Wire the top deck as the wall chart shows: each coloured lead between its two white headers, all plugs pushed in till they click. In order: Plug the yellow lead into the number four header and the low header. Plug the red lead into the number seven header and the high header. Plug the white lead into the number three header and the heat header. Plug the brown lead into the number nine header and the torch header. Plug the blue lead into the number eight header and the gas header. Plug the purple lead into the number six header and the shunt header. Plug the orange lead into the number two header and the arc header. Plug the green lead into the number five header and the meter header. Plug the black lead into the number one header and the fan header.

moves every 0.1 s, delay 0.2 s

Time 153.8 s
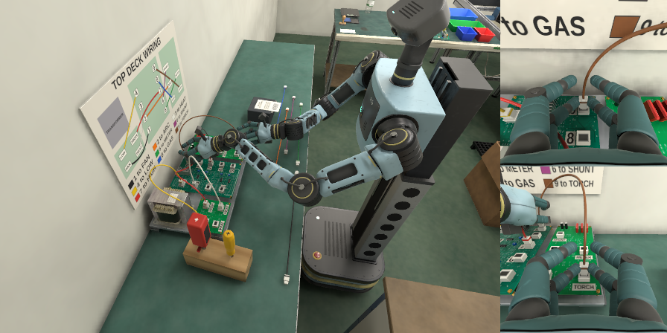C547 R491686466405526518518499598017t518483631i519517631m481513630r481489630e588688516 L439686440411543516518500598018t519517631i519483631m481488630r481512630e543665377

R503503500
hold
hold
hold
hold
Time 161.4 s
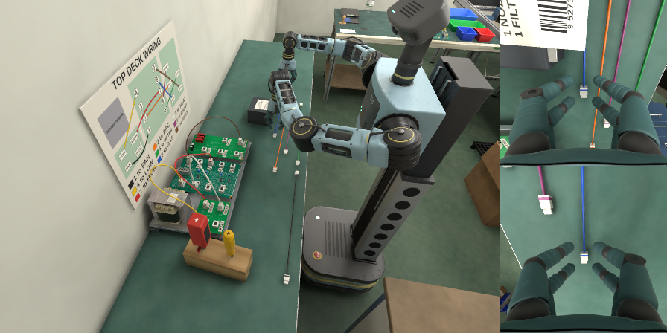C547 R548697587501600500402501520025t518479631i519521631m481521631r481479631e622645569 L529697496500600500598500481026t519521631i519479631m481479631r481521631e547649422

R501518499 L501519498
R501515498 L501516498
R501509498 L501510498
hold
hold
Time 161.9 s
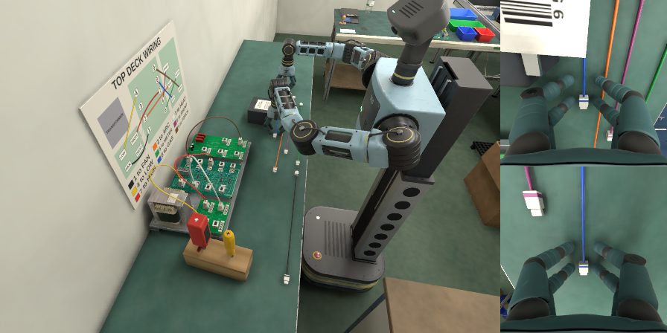C547 R548705587500600500402500519025t518479631i519521631m481521631r481479631e622648568 L530705496500600500598500481026t519521631i519479631m481479631r481521631e548652422

Rt500505500i500495500m500495500r500504500 Lt500495500i500504500m500505500r500495500
hold
L500500499t500495500i500504500r500495500
Rt500505500i500495500m500495500r500504500 Lt500495500i500504500m500505500r500495500
Rt500505500i500495500m500495500 Lt500495500i500504500m500505500r500495500
Rt500505500i500495500m500495500r500504500 Lt500495500i500504500m500505500r500495500
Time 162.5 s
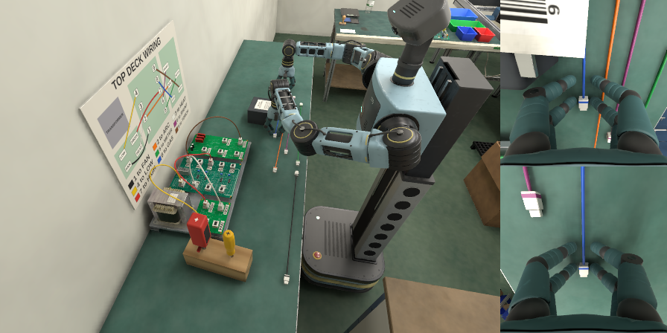C547 R548705587500600500402500519017t518484631i519517631m481517631r481482631e622648568 L529705496500600500598500481018t519516631i519483631m481482631r481517631e548652422

Rt500505500i500495500m500495500r500504500 Lt500495500i500504500m500505500r500495500
Rt500505500i500495500m500499500r500499500 Lt500495500i500504500m500501500r500499500
Rt500505500i500495500 Lt500495500i500504500r500500499
Rt500505500i500495500 Lt500495500i500504500r500500499
Rt500505500i500495500 Lt500495500i500504500
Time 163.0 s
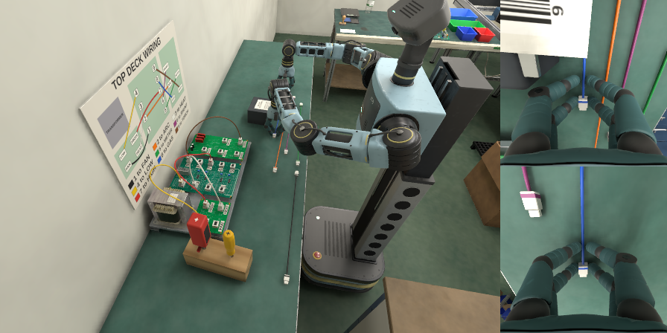C547 R547705587499600500402499519002t518491631i519510631m481514631r481484631e622648568 L529705496500600500598500481005t519509631i519488631m481485632r481514632e548652422

Rt500505500i500495500 Lt500495500i500504500
Rt500506499i500494499 Li500501500
Rt500506499i500492499 Lt500488493i500518491m500520491r500481492
Rt500508496i500488494m500490496r500509497 Lt500477485i500534477m500536478r500465479
Rt500520489i500471482m500473486r500526488 Lt500471477i500543464m500544466r500457467
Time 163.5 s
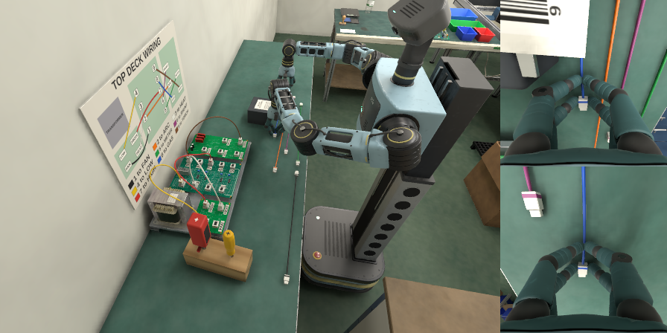C547 R548705587499600500402499519000t518494632i519508633m481514631r481483631e622648568 L530705496500600500598500481000t519504632i519490632m481485632r481514631e548652422

Rt500530479i500458466m500460472r500540474 Lt500472479i500542465
Rt500532476i500456461m500458467r500542469
hold
Rt500530477
hold
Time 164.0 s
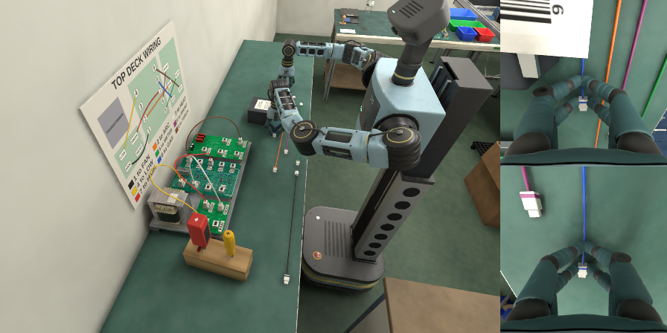C547 R547705587499600500402499519000t518497631i519506632m481510630r481486630e622648568 L529705496500600500598500481000t519501630i519492631m481487631r481511630e548652422

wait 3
L501500498
hold
hold
L501500498t500486491i500527483
Lt500515501i500491500
hold
Li500491501
hold
hold
Li500497501
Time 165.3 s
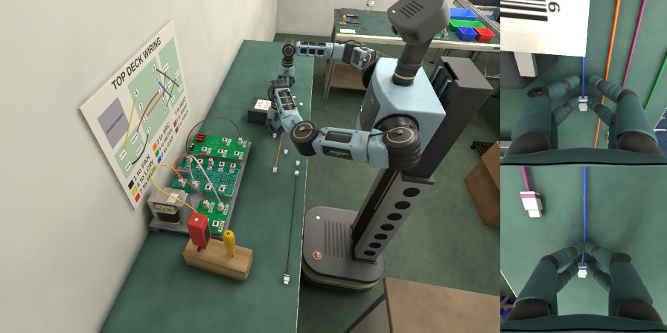C547 R547705587499600500402499519000t518497631i519506632m481510630r481486630e622648568 L529705496500600500598500481015t519515631i519485631m481487631r481511630e548652421

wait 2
Rt500502496i500486491
Rt500486500i500508499
Ri500508499
Ri500510501
Ri500508501
Ri500506501
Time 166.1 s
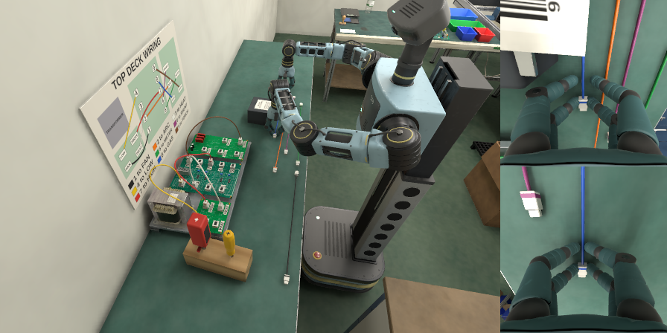C547 R548705587500600500402500519012t518484631i519512631m481510630r481486630e622648568 L530705496500600500598500481016t519516631i519484631m481487631r481511630e548652421

hold
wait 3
Re498509498
Re498514496 Le499497501
R504496499 L504496498
R511490497i500501500e510496501 L511490497
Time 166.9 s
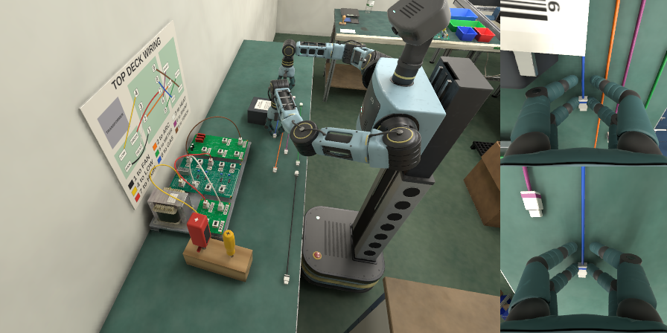C547 R548705587500600500402500519017t518483631i519516631m481510630r481486630e622650568 L530705496500600500598500481016t519516631i519484631m481487631r481511630e548652421

R518482494500501501500e519479505 L517482495501499501500
R522475489499502502500e525476504 L522476492502498502500i500501499
R520471484498504504500e525494499 L521472489504496503500
R512470477494509508500e522518493 L513471482508490505500
R504470472491515513500e518531489 L503471475512484508500
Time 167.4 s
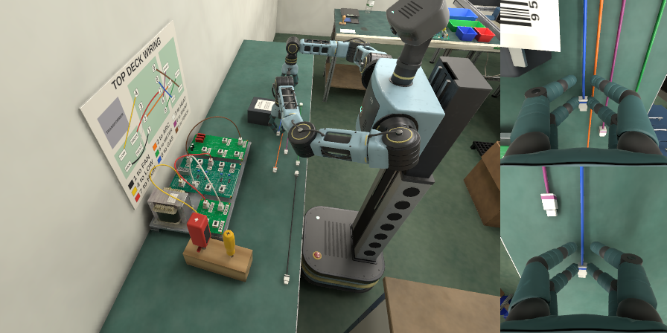C547 R553699585498600499402498521018t518483631i519517631m481510630r481486630e630645569 L535699494498600502598502482018t519516631i519483631m481487631r481511630e545652416

R495471467488519517500 L494472469516480510500
R489472464487521519500 L489473466518478511500
R485474463486521519500 L485475466518477512500
R482475462486521520500 L482476467518477512500
R478477461486520519500 L478478470517478512500
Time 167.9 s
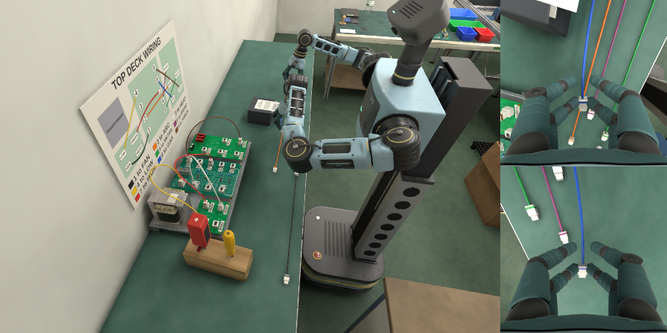C547 R552686572474596488413482545018t518483631i519517631m481510630r481486630e637660563 L534686483481596521598517511017t519516631i519484630m481487631r481511630e539655396

R474479461487520519500 L476480471517478512500
R471480460487519519500e494527483 L474481472516479511500
R470482459487519519500e492527482 L472482472516479511500
R469482458488518519500 L472484473516480511500
R469485457488518519500 L472486473516480512500
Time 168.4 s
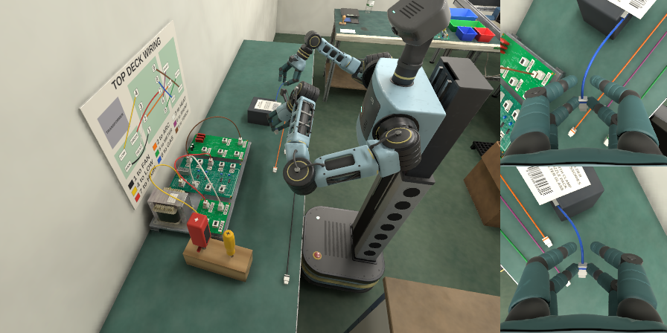C547 R540677555443581484438472574018t518483631i519517631m481510630r481486630e637671556 L523677471455583534584526548017t519516631i519484630m481487631r481511630e539657379

R469488456488518519500 L473489473516480512500e508505471
R469491455488518519500 L473491472516480512500e509505473
R469494453488518518500 L473495471516480511500e511507475
R469496451489518518500 L473498470515480511500e512509477
R470498448489517518500 L474500470515481511500
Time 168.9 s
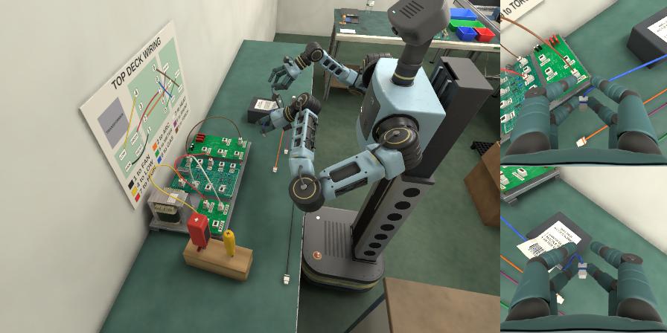C547 R525671537420560491470475592018t518483631i519517631m481510630r481486630e632682548 L511671460432564535560522577017t519516631i519484630m481489630r481513631e543660366

R471499446490517518500 L476502471514481511500
R474503443490515516500 L480504475513483510500
R477504439491513514500 L484505479511485509500
R480506433493510511500 L490507483509488507500e514516494
R483508428495508509500 L493508486507491505500e515518496
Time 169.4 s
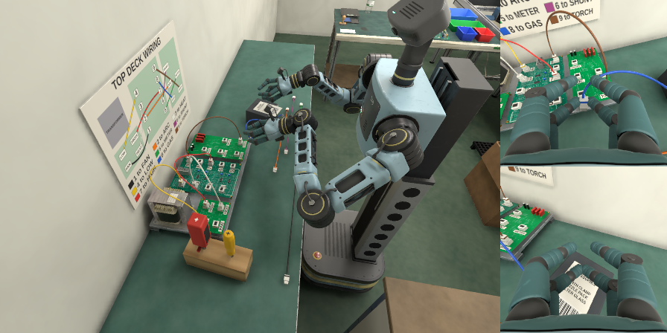C547 R512671514408538505500487599018t518483631i519517631m481502627r481493627e622696525 L499671447414545525533511594017t519516631i519484630m481489630r481512631e549665359

R485509426497506506500 L493509489506493504500e515519498
R487509427497505505500 L487509492505494504500e514519502
R490507439498503504500 L470507498e512521511
R494505455498502504500 L453505503502497502500e507520521
R497503476 L442503508
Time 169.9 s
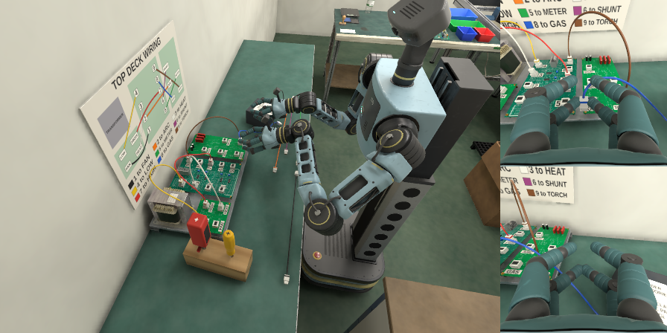C547 R504675483405528515514495599018t518483631i519517631m481502627r481493627e616699498 L493675441409536518520502598017t519516631i519484630m481489630r481512631e555673359

L439501511
R501500498 L439500509
L442500505e483488521
L448502496e486487513
L455504487e489488505
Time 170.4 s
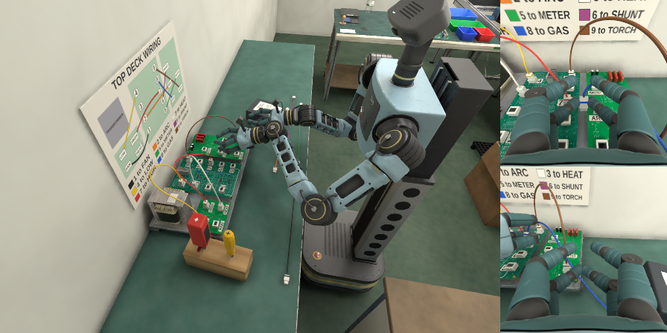C547 R503676474405525515515496599018t518483631i519517631m481502627r481493627e616699493 L467676444408536516518502598017t519516631i519484630m481489630r481512631e551674370

L466505483e494491499
L476504483e496494496
L488502489e498496497
hold
L500499499
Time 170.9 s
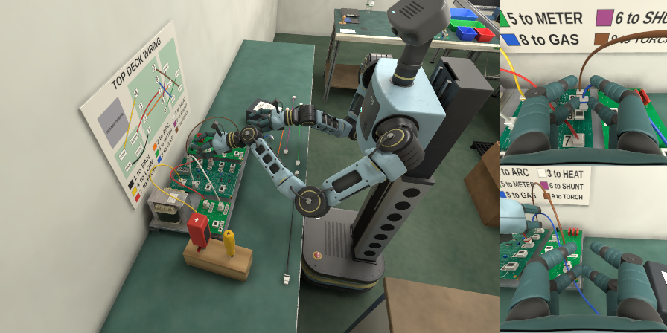C547 R503676474405526515515496599018t518483631i519517631m481502627r481493627e616699494 L450679439408535516518502598017t519516631i519484630m481489630r481513631e548670370

R501500501
hold
hold
hold
L501499502
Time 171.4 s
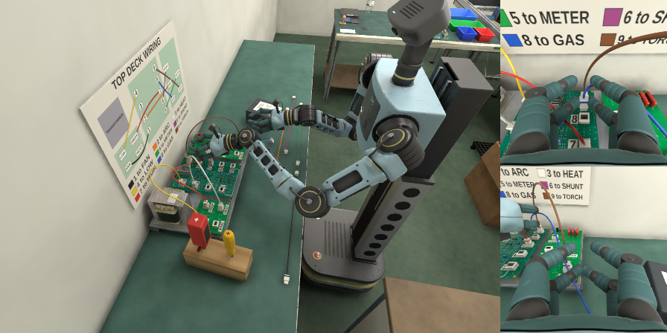C547 R503676474405526515515496599018t518483631i519517631m481502627r481493627e616699494 L449679438408535517518501598017t519516631i519484630m481489630r481513631e548670370

L501498502
hold
hold
hold
hold
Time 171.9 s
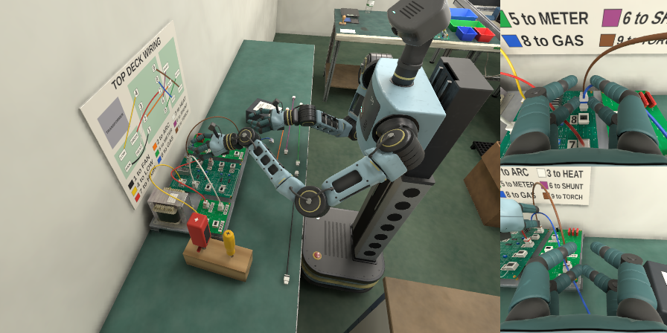C547 R503676474405526515515496599018t518483631i519517631m481502627r481493627e616699494 L449679438408535517518502598017t519516631i519484630m481489630r481513631e548670371

hold
hold
hold
hold
hold
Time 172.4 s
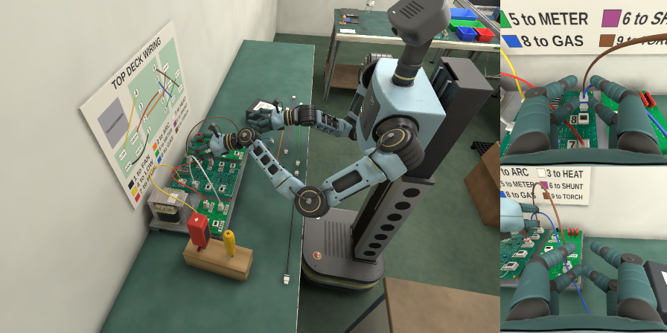C547 R503676474405526515515496599018t518483631i519517631m481502627r481493627e616699494 L449678438408535517518501598017t519516631i519484630m481489630r481513631e548670371

hold
hold
hold
R508502500502502498500t500496500i500504500m500482486r500518488
R516504499504504495500m500520504r500484504
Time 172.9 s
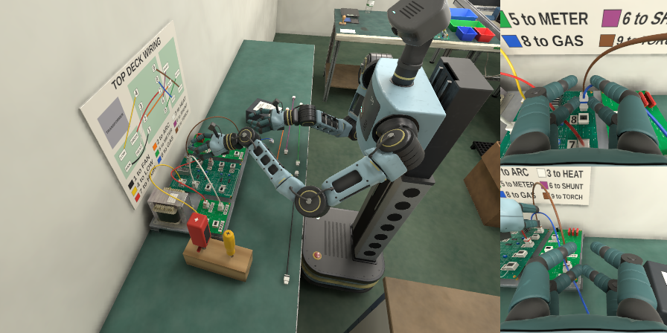C547 R503676474405526515515496599018t518483631i519517631m481502627r481493627e616699494 L449678438408535517518501598017t519516631i519484630m481489630r481513631e548670371

R526508498507506492500m500521504
R533511498509508489500
R536516498511510487500m500511502
R536520499511511486500e515498488
R532527500511511486500m500501500r500499500e510499495
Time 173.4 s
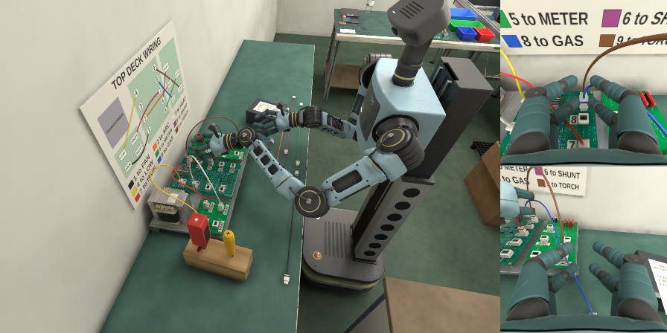C547 R512679474409533525521486597026t518479631i519521631m481520631r481480631e622698489 L449678438408535517518501598017t519516631i519484630m481489630r481513631e548670371

R528530501510511487500e502501504
R521527502509509490500m500499500e499502505
R515520502507507492500e500501502
R509512501r500501500
Rm500499500
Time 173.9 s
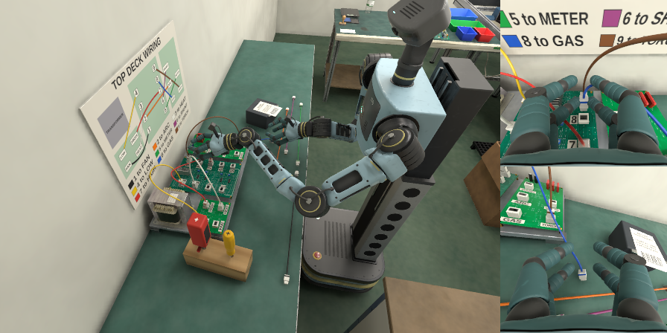C547 R525691474421543544531466589026t518479631i519521631m481522631r481478631e625699490 L449679438408535517518501598017t519516631i519484630m481489630r481513631e548670371

hold
hold
hold
R498503502501501500500
R496508503502502500500
R494511504502503499500
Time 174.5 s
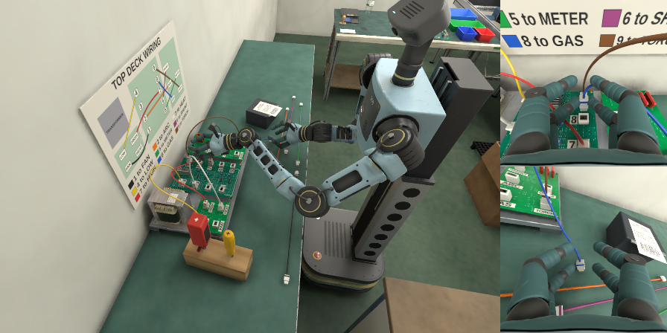C547 R526693474424545547532463587026t518479631i519521631m481521631r481479631e625698489 L449679438408535517518501598017t519516631i519484630m481489630r481513631e548670371

R493512504502503499500
R493511504
R494510504
hold
hold
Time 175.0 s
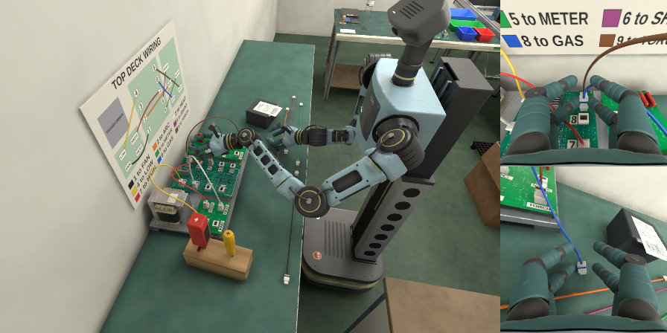C547 R523698476426544551535460585026t518479631i519521631m481521631r481479631e623698489 L449679438408535517518501598017t519516631i519484630m481489630r481513631e548670371

R501500501
R501500501
hold
Rt500504500i500495500m500495500r500505500
hold
Rt500504500i500495500r500505500
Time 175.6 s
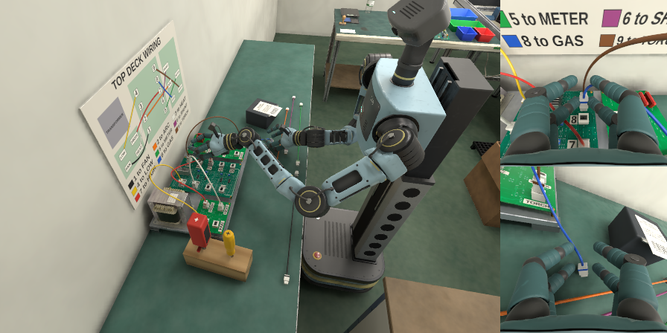C547 R522699476426544551535461585025t518480631i519521631m481520631r481479631e623698489 L449678438408535517518501598017t519516631i519484630m481489630r481513631e548670371

Rt500504500i500495500m500495500r500505500
Rt500504500i500495500m500496500r500505500
Rt500504500i500495500m500496500r500505500
Rt500504500i500495500m500500501r500501500
Rt500504500i500495500m500501500
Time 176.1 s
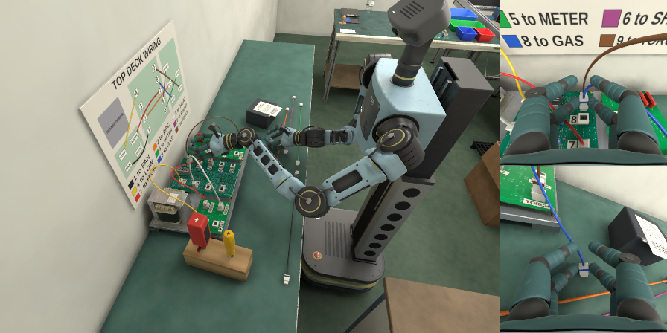C547 R522699476426544551535461585010t518486631i519513631m481515631r481486632e623698489 L449678438408535517518501598017t519516631i519484630m481489630r481513631e548670371

Rt500504500i500495500m500500499
Rt500504500i500495500
Rt500504500i500495500
Rt500504500
Rt500503498i500495497m500494498r500507497
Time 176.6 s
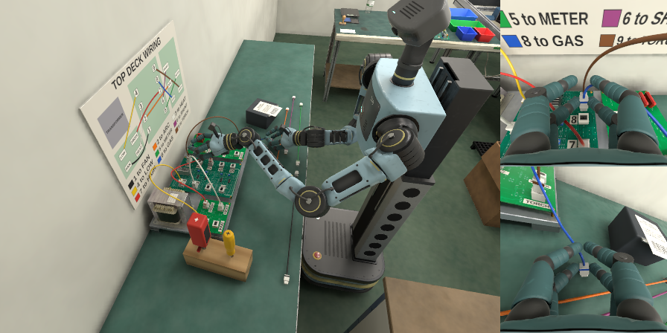C547 R522699476426544551535461585000t518492631i519507631m481516631r481486632e623698489 L449678438408535517518501598017t519516631i519484630m481489630r481513631e548670371

Rt500505497i500491495m500490497r500512496
Rt500501499i500496498m500495499r500506498
hold
hold
Rt500507497i500489494m500487495r500513495
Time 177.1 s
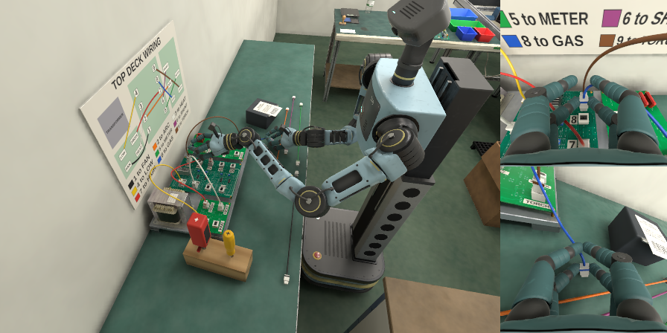C547 R522699476426544551535461585000t518492631i519506631m481515631r481487631e623698489 L449678438408535517518501598017t519516631i519484630m481489630r481513631e548670371

Rt500518490i500473482m500471484r500529483
Rt500527481i500461467m500458470r500541469
Rt500527481i500461466m500458468r500542467
hold
Rt501509496i500475483
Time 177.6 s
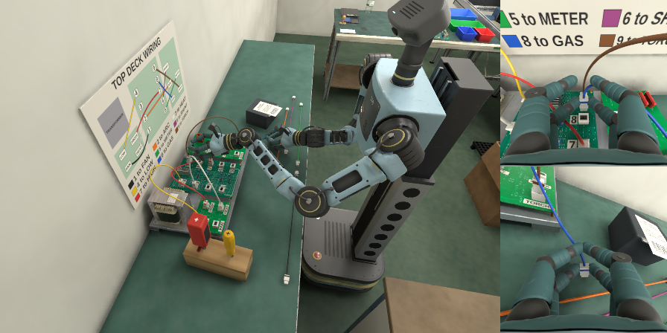C547 R522699476426544551535461585000t518495629i519504630m481513630r481489631e623698489 L449678438408535517518501598017t519516631i519484630m481489630r481513631e548670371

Rt501488502i500510501
hold
hold
Ri500509501
hold
hold
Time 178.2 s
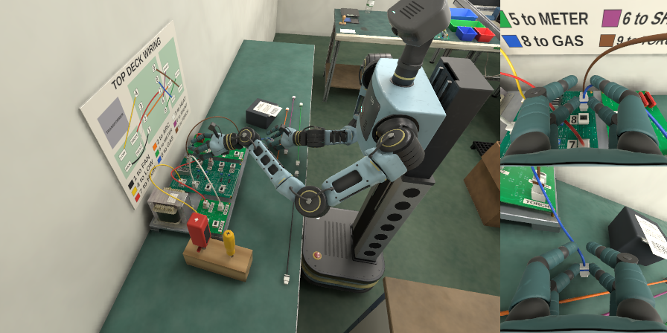C547 R522699476426544551535461585014t519483631i519513631m481513630r481489631e623698489 L449678438408535517518501598017t519516631i519484630m481489630r481513631e548670371

hold
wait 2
Re490502512
R501499500e474503531
Re459500546
Re451494550
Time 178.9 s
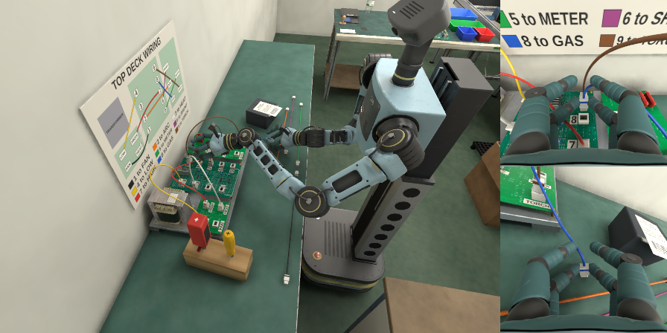C547 R522699476426544551535461585017t519483631i519516631m481513630r481489631e620699494 L449678438408535517518501598017t519516631i519484630m481489630r481513631e548670371

R500500501e448488548
Re448481543
Re448476538
Re450471533
R501499502499500499500e453468528
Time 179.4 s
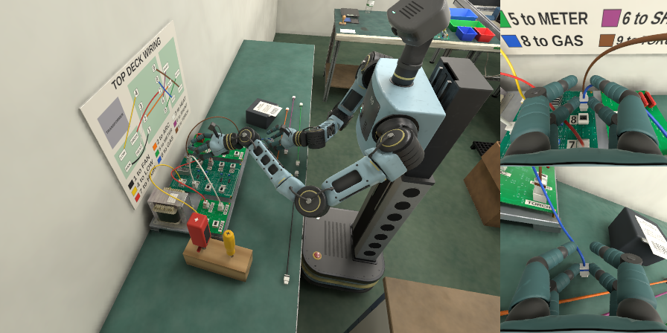C547 R522699476426543551535461585017t519483631i519516631m481513630r481489631e598693514 L449678438408535517518501598017t519516631i519484630m481489630r481513631e548670371

R501493502498498498500e463470523
R502485502496496497500e478479517
R503478501494494496500e490487513
R503474501493493495500e496492511
R503473500493492493500e497493509
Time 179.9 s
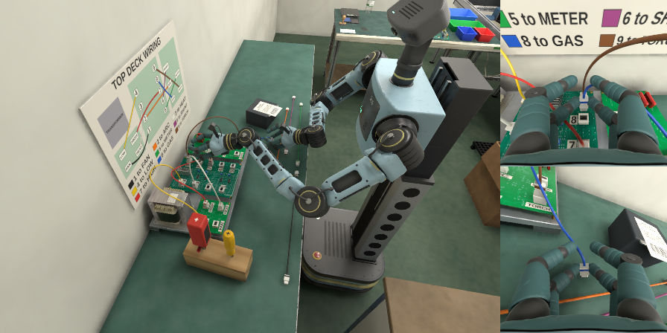C547 R522696476425546547532462587017t519483631i519516631m481513630r481489631e584683524 L449679438408535517518501598017t519516631i519484630m481489630r481513631e548670371

R503472499492492492500e497494507
R503468497490490489500e495493505
R503462495487487486500e489487507
R503457494485484484500e477469516
R503454493484483483500e474463517
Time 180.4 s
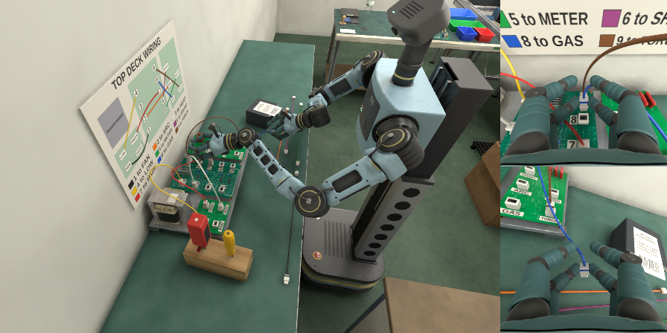C547 R523684475427561530515471595017t519483631i519516631m481513630r481489631e582679527 L449678438408535517518501598017t519516631i519484630m481489630r481513631e548670371

R501451493486484482500e471455515
R500448493488486481500e471451509
R497445493492488480500e469440506
R495443493496490480500e470432502
R493441493498491481500e475427499
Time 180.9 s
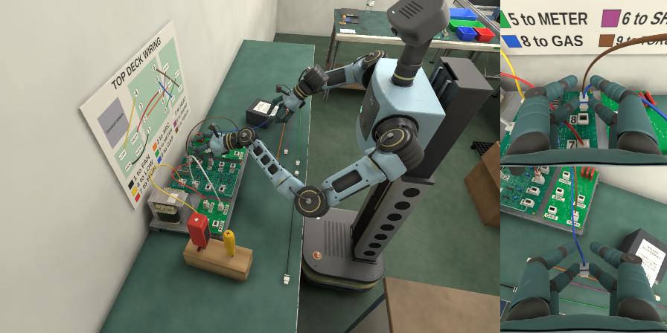C547 R524664472443582499486491599017t519483631i519516631m481513630r481489631e569659533 L449678439408535517518502598017t519516631i519484630m481489630r481513631e548670371

R491442493499493483500e481429494
R484456496498498494500e491450497
R477477500496504507500
R474501505495509519500
R476520508495512525500
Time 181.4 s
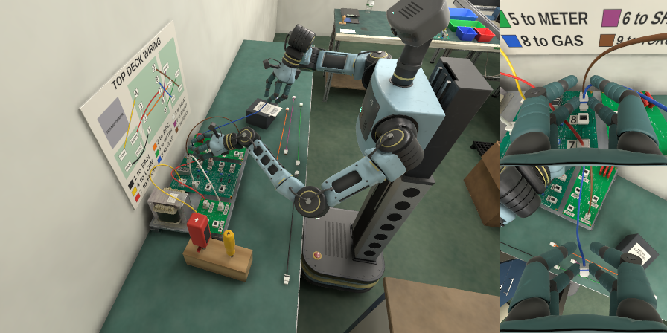C547 R519641469463593492476498597017t519483631i519516631m481513630r481489631e561634532 L449678438408535517518501598017t519516631i519484630m481489630r481513631e548670371

R479530508496513528500
R483535507497513528500
R487537505498512528500
R490539504499512526500
R493540504499511525500e516536505
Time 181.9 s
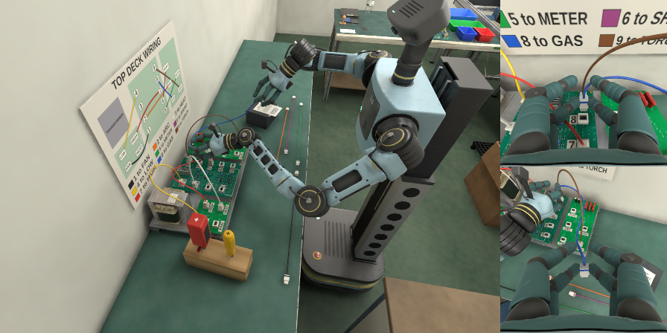C547 R508650472431572497494499600017t519483631i519516631m481513630r481489631e568645540 L449678439408535517518502598017t519516631i519484630m481489630r481513631e548670371

R495541504500511525500e517544498
R496541503500511524500e520551492
R497540502500511523500e522552487
R498534501501509519500e520542487
R499526501501507515500e516530490
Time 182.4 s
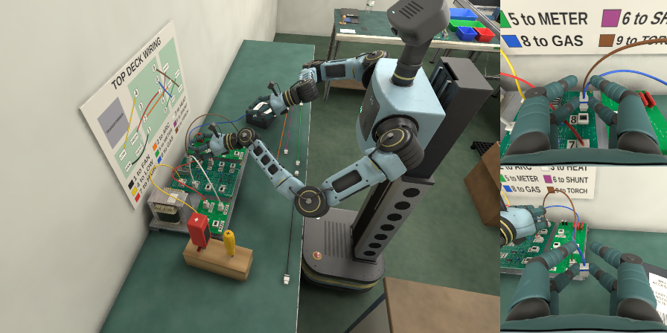C547 R503667474410542510512501599017t519483631i519516631m481513630r481489631e575663539 L449678438408535517518502598017t519516631i519484630m481489630r481513631e548670370

R501515500501504510500e510517494
hold
hold
R501500500
hold
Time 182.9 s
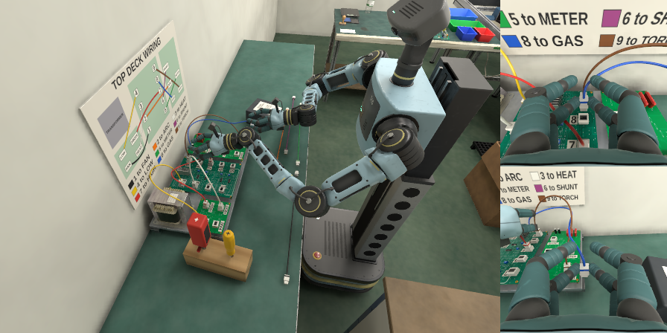C547 R503675474405526518520503598017t519483631i519516631m481513630r481489631e580671536 L449678438408535517518502598017t519516631i519484630m481489630r481513631e548670371

L501500500
L502505500
L504510499500501500500
L505514499500502501500
L505514498
L503512499500502500500
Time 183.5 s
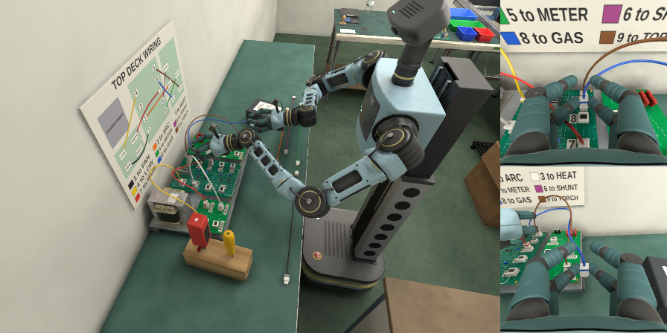C547 R503676474405526518520503598017t519483631i519516631m481513630r481489631e580671536 L450681438408535517519502598017t519516631i519484630m481489630r481513631e549671370

L501507500
L499505500
L499504500
L499503500
L501502500
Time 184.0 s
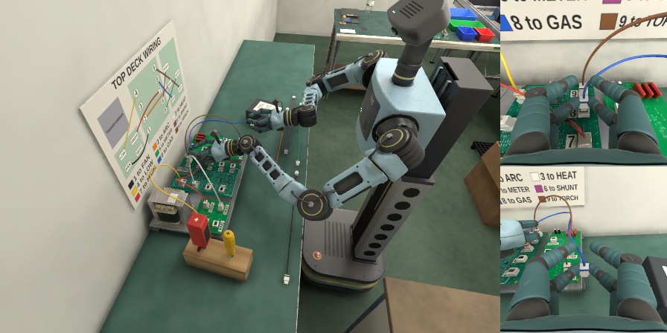C547 R503676474405526518520503598017t519483631i519516631m481513630r481489631e580671536 L450685438408535519521502598017t519516631i519484630m481489630r481513631e550672370

L502502500
L504501499
L505501499
L506501499
L506501499
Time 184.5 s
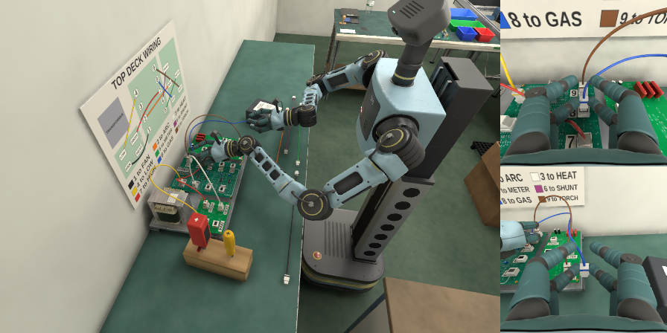C547 R503676474405526518520503598017t519483631i519516631m481513630r481489631e580671536 L450686438408535519521501598017t519516631i519484630m481489630r481513631e551673369

L506502499
L505502499
L505503499
hold
hold
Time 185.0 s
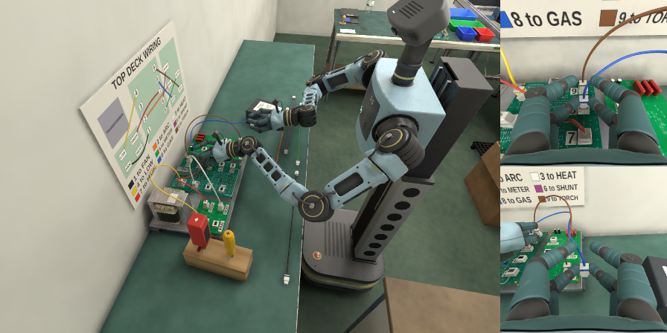C547 R503676474405526518520503598017t519483631i519516631m481513630r481489631e580671536 L451686438408534519521502598017t519516631i519484630m481489630r481513631e551673369

hold
L502505500
L502507500
L502509500e499500501
L502510500e499500500
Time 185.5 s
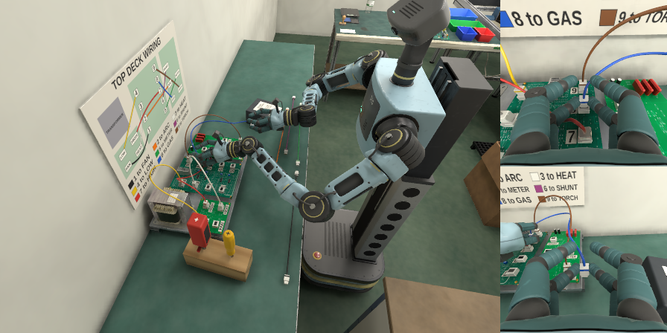C547 R503676474405526518520503598017t519483631i519516631m481513630r481489631e580671536 L451686438408534519521502598017t519516631i519484630m481489630r481513631e552674369

L501511500
L501509500
hold
L500508500
L500504500
